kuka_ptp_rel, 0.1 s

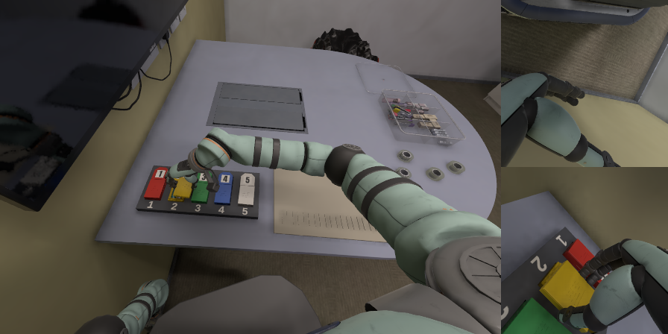R joints 62 30 -61 94 -134 58 163, 479 55 813, 3 9 -100, 33 94 10, 40, tips 13 13 105, 16 65 105, 3 65 105. L joints 24 1 -1 11 11 -89 1, 109 305 468, -79 60 -5, 8 19 98, 81, tips 13 10 103, 18 -89 104, 3 -90 105. Torso joints 214. Base. Head -17 46. Camera 152 -24 1326, 54 -21 -81, -29 -96 5

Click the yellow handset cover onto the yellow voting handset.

R: PTP_REL {A1 0.03, A2 -1.29, A3 -0.21, A4 -1.74, A5 -0.06, A6 -0.57, A7 -0.37}
R: GRIP(25.0)
